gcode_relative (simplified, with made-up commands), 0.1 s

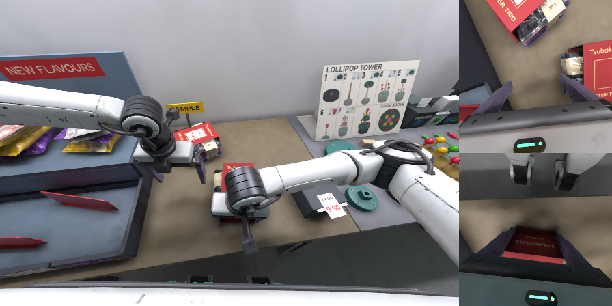R 309 -22 783, 13 0 -99, 2 100 0, 109. L 403 158 856, 11 -1 -99, -2 -100 1, 128. Base. Camera 147 1 1281, 65 1 -76, 1 -100 0

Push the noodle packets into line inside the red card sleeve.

T1 G91 G1 X0.0 Y0.0 Z0.0 A0.0 B0.0 C0.0 S104.3
T2 G91 G1 X11.0 Y-18.6 Z7.9 A0.3 B0.2 C0.5 S128.0
